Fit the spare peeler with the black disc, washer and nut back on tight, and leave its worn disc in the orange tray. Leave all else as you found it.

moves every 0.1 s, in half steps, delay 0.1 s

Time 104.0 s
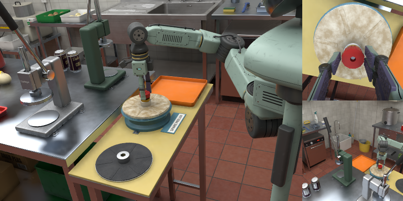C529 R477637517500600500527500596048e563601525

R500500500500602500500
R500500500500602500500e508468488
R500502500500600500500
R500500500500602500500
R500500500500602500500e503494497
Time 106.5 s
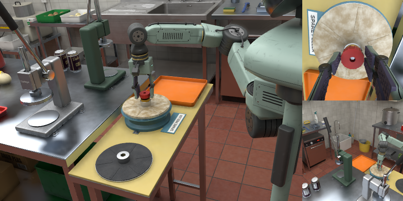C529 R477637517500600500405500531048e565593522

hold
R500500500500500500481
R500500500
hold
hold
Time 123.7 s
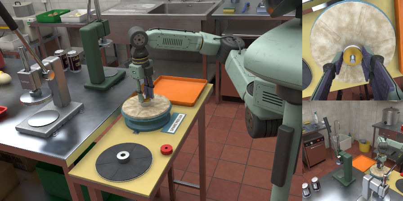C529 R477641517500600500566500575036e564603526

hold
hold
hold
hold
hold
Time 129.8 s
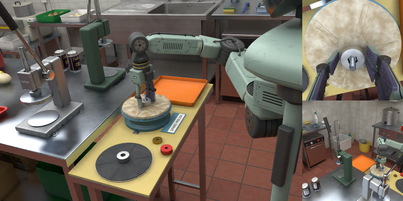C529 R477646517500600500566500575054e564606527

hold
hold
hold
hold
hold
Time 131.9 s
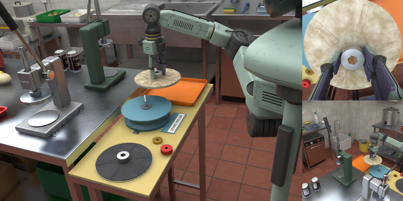C529 R493626542500600499566500575043e575600525

R555526586e537494496
R553538581e532508500
R547558573e530528506
R537574559e525538508
R524572536501502498500e521534505
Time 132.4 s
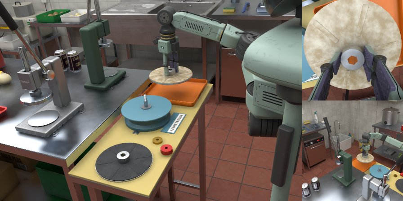C529 R507637565500600500567500575043e584603526

R511562516e515534505
R503544505e509524503
R500524500e504510501
hold
R501498498
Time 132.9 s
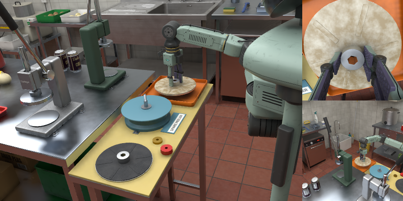C529 R511652570500600500567500574043e588611527

hold
hold
R500512500
R500530500
R500534500
R500530500499500502510
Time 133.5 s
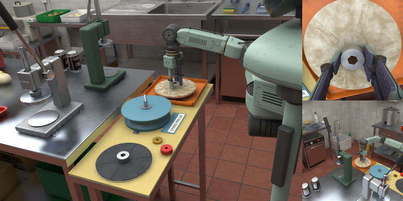C529 R511655570501600500567500574043e588613528

R501514498499500502509
R501504498500500500500
hold
R500502500
hold
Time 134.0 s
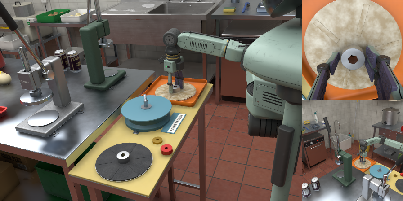C529 R511660570500600500567500574052e589616528

hold
hold
R500476500e499484497
R499450497500500500509e493468496
R496424488e487456494
R489412475e486454491
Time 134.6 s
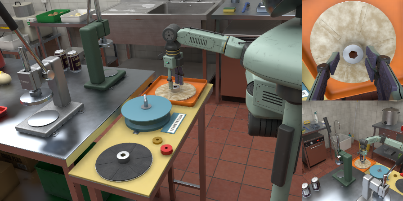C529 R511653570500600500567500574054e588613528

R478414452e484454490
R468426432
R462446418
R459462408e483474494
R455474402e481474494
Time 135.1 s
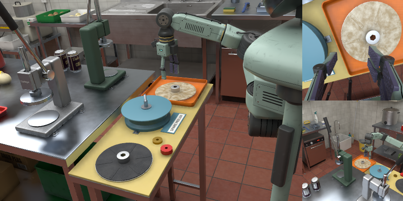C529 R503634553500600500567500574061e585602525

R454482398e477478494
R457492401e473486497
R454496398e467486497
R454498400e463486496
R454498400e460484495
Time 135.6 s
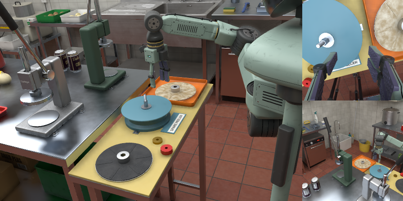C529 R491630525500600501567499574061e578596524

R455500401e454484493
R454500398e448484491
R454500398e442482489
R454500400e439480486
R454502400
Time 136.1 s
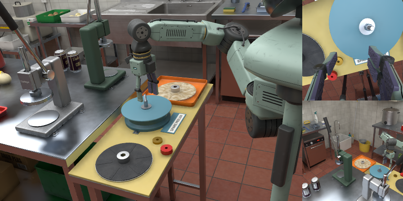C529 R479630498500600500567499574061e565591521

R455504401e424510489
R455508401e420516486
R455514402e424502476
R455520402e428494469
R457530403e421514471
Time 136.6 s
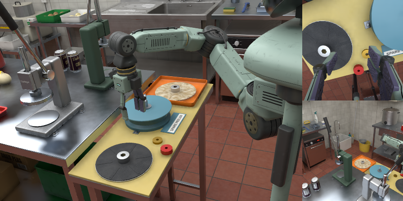C529 R466632470500600500567500574061e544591516

R461546415e422538480
R466558427
R476564446
R487562468
R494546487
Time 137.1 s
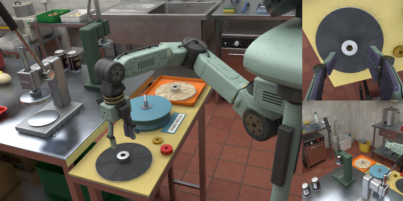C529 R458647450501600500567499574061e525597510

R499528496e499508502
R500512500
hold
hold
R500500500
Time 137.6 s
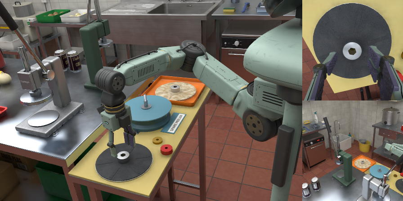C529 R457652450500600500567500574061e524600510

R500502500500498500494
R500512500500488500500
R498522499500478500500
R497534501500472500500
R497538501500470500500
R500532500500470500500e498518506
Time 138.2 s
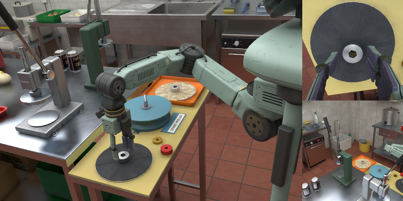C529 R457656450500600500556500583055e523604511

R500518500500472500500
R499508502500484500500
R500502500
R500500500500500500500
R500500500500500500473
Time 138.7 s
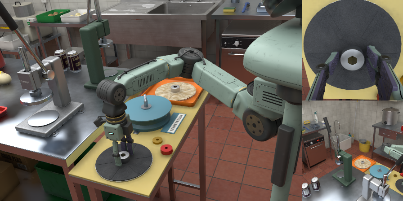C529 R457661450500600500540500592055e522607511

R500500500
hold
hold
hold
hold
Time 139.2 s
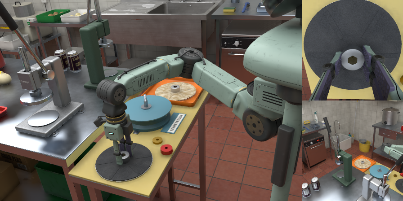C529 R457661450500600500540500592039e522607511

hold
hold
hold
hold
R500492500
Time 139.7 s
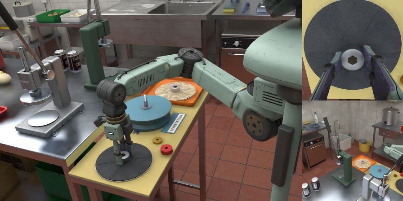C529 R457661450500600500540500592038e522607511

R500480500
R500462500
R500446500e504472493
R502422507e509462492
R505404516e515460494
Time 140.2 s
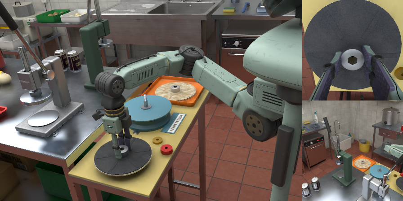C529 R457653450500600500540500592038e523604511

R512404534e525462500
R517416550e537466508
R521430570e547476518
R525444582e553488524
R528462592500502500500e556500529
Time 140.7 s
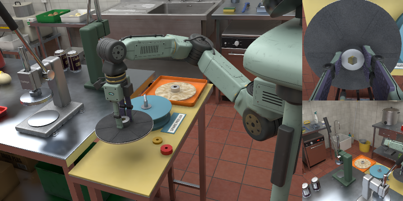C529 R461631463500600500539500592038e531595512

R529474594e556504529
R529484596e556508527
R529492596e555512525
R532494599e554512522
R531496597e558496515
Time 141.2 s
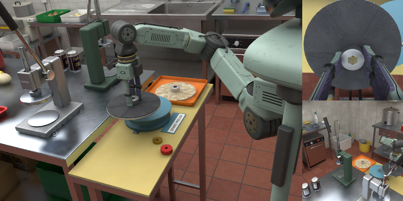C529 R469627490500600499540501592038e546597520

R529496594502502501500e559482507
R527496587e549490506
R522500573e533508509
R517506561e523510508
R511510535500502500500e515508505
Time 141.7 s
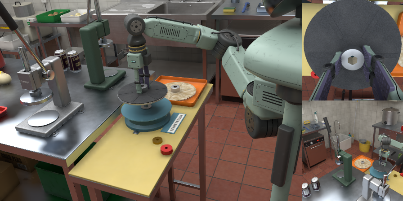C529 R476628513500600500541500591038e560598523

R506510515e508504503
R501504503
hold
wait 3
R501504498
R501514498
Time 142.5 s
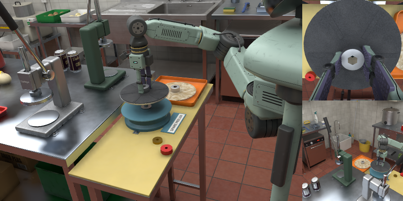C529 R477630517500600500541500591038e562599524

R502528501
R502540501
R500546500e506522508
R499546497e506520506
R501536498e503516505
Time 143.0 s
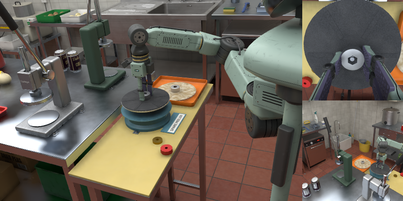C529 R477638517500600500542500591038e563604526

R500522500e503510503
R500506500
hold
hold
R500502500500500500514
hold
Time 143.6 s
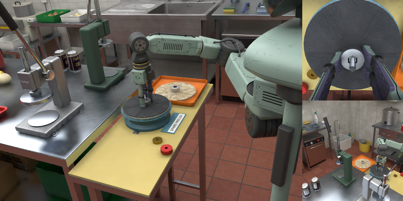C529 R477646517500600500541500591038e564607527

hold
hold
hold
hold
R500492500
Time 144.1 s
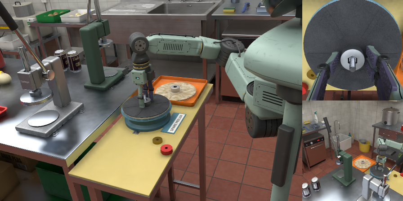C529 R477646517500600500541500591053e564607527

R500476500
R500454500
R501436498e491466489
R503434486e494462487
R510448465e498468489
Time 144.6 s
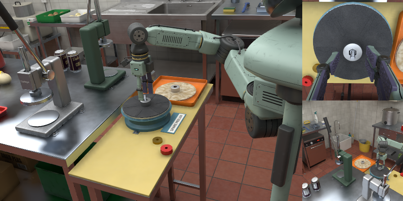C529 R477635516500600500542500591053e563603526

R514468439e503478492
R520486416e504486495
R523500402e502486494
R521512401e499490496
R520530403e494498498
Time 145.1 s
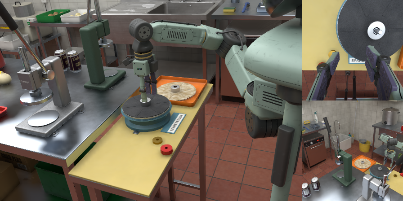C529 R482630496500600501541500591053e563597524

R519548413e491506501
R518566428e492516506
R513580449e491524508
R507582467
R505574480
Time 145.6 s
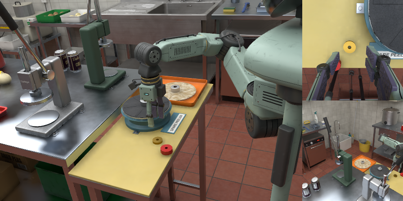C529 R486646477500600501542499591053e562599524

R503554492
R501534496
R500518500e500502500
R500508500
hold
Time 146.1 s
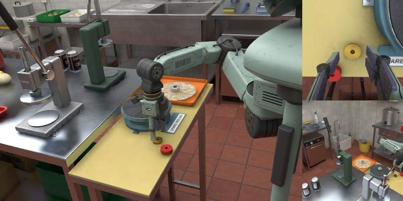C529 R487657475500600500542500591053e561605526

hold
hold
R500514500500500500495
R500528500
R500530500
R500524500
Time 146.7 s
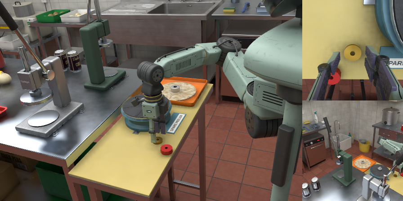C529 R487660475500600500541500591048e561606527

hold
R500504500
R500500500500500500475
hold
hold
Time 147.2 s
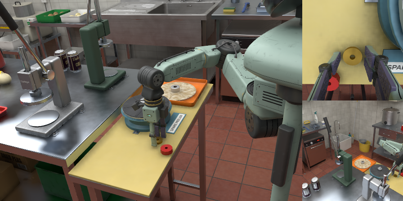C529 R487664475500600500542500591047e560608527

hold
hold
hold
hold
hold
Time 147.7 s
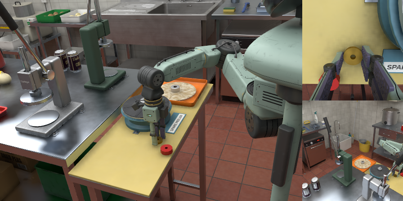C529 R487663475500600500542500591036e560608527

hold
hold
R500480500
R499454502e503474492
R499428504e504462489
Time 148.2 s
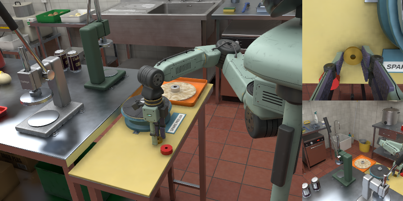C529 R487662475500600500542500591035e560607527

R497414509e502462488
R495408521e504464489
R492410535e506468489
R488422555e507476492
R484438573e506488496
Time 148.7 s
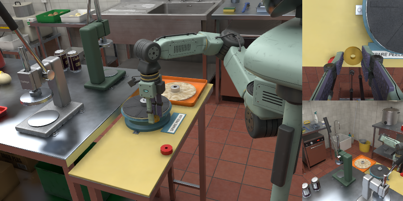C529 R485639480500600500542500591035e562598524

R479460586e504498499
R479478592e502502501
R479492594e501506503
R479500592e496512505
R483508576e494514504
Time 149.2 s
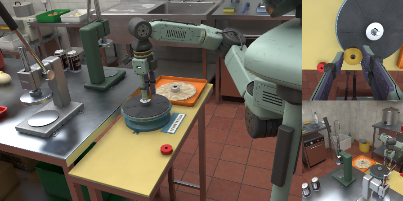C529 R481629500500600499541501591035e563597524

R486514559e497510503
R492516537
R495514520
R497510508
hold
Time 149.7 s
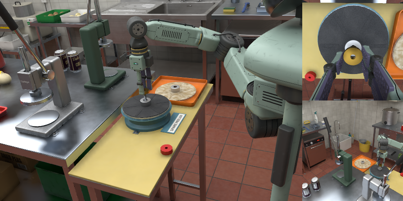C529 R477632517500600500541500591035e562600525

hold
hold
R501508498
R501518498
R501530498
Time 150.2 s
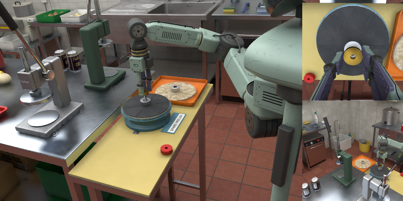C529 R477634517500600500542500591035e562601525

R500536500
R500530500
R500518500
R500508500
R500504500
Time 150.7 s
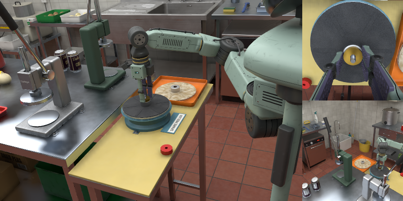C529 R477640516500600500542500591035e563605527

hold
hold
R500504500500500500510
Re503494499
hold
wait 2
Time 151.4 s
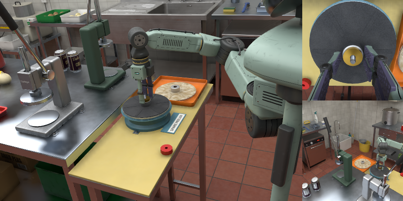C529 R477641517500600500542500591045e563605526

hold
R500494500
R500486500
R500474500
R500462500
R504458487500498500514
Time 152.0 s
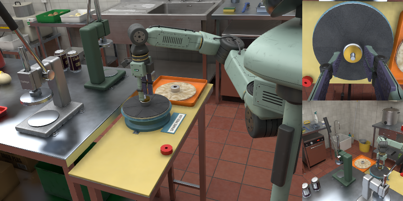C529 R477637517500600500542500591045e563603526

R511460461500496500500e501472490
R518472434501492498500e505476491
R526482410500488500500e506482494
R530494398500486500500e505490497
R531500395500486500500e501490496
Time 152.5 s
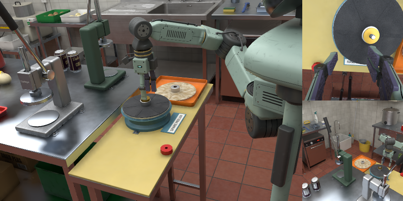C529 R482629500500600500535500594059e564598524

R530504394498484499500e493490496
R529506396498484499500e485492495
R528516398498486499500e480494495
R529532400498486499500e477498494
R525552413499486497500e473508499
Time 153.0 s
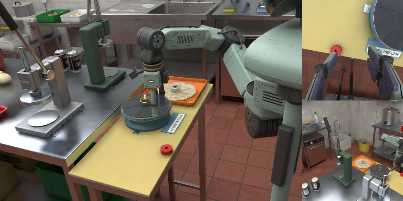C529 R489631475499600501523499597059e561595523

R520574429498486499500e473520504
R515582450496486499500e478528508
R509576473496486499500e484534509
R504560487498486499500e490530509
R502538494497490501500
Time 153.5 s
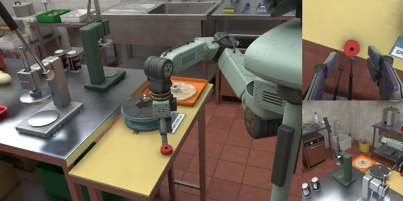C529 R494649458500600501510499600059e555600523

R501520498499494502500
hold
hold
hold
R499510502500500500494
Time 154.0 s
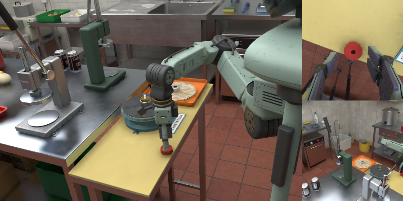C529 R494655457500600500504500600059e555603524

R499524502
R499534502
R499536502
R500530500e499508502
R500518500
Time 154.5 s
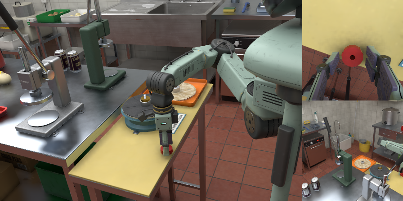C529 R494662458500600500504500600053e554606525

R500506500500500500500
R500502500
R500500500500500500474
hold
hold
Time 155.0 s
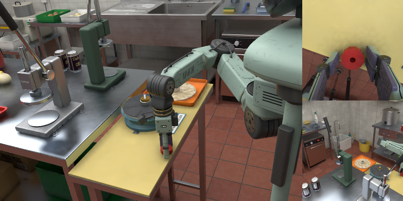C529 R494664458500600500504500600052e554607525

hold
hold
hold
hold
hold
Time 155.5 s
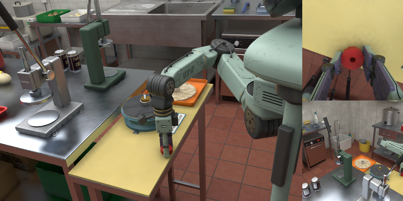C529 R494663458500600500504500600040e554607525

hold
hold
R500480500
R499454502
R498426506e507468492
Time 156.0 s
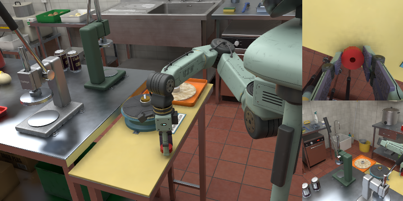C529 R494660458500600500504500600039e554606525

R496408511e510460489
R493404527e512466489
R487406546e515474492
R479422567e518484498
R476440585e518496502
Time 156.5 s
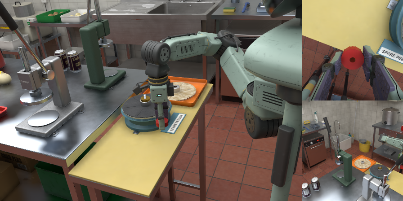C529 R492638464499600500504500600039e558598523

R472462596e515506505
R470482602e513514506
R469494605e510518508
R470500608e504516506
R469502604e503508503
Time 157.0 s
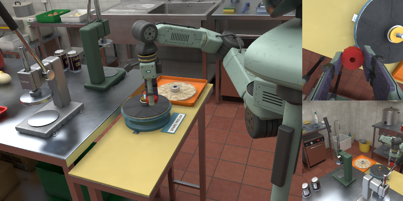C529 R484629492500600499504501600040e562600525

R471504600e508486496
R475506587e506484496
R481510569e498498499
R487516546e497506501
R492518523
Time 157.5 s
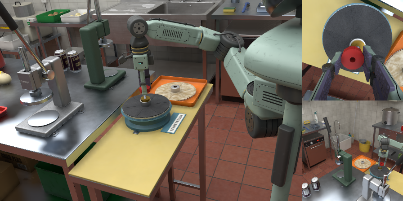C529 R478630515500600499504501600040e562600525

R497510509
hold
hold
hold
R500510500
R501520498
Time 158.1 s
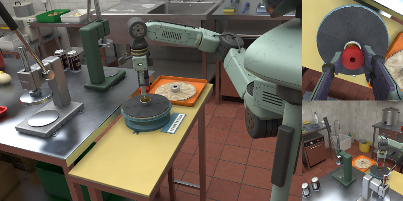C529 R477632517500600500504500600040e562601525

R502524501
R500522500
R500514500
hold
hold
